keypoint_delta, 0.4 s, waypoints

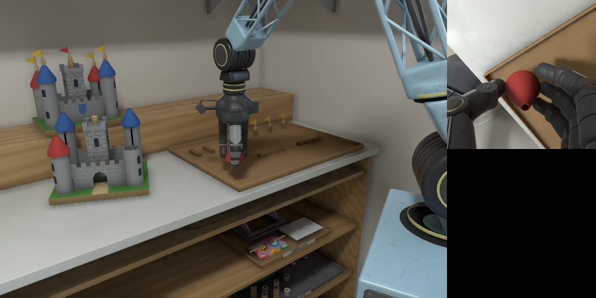R 25 373 985, 0 100 3, -3 -3 100, 48, tips 0 -35 176, 30 30 177, 0 37 179, -30 30 177. Camera 455, -1 34 94, 100 2 0

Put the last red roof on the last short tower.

R419420486504498512494500483t500506499i500500500m500492499r500500500
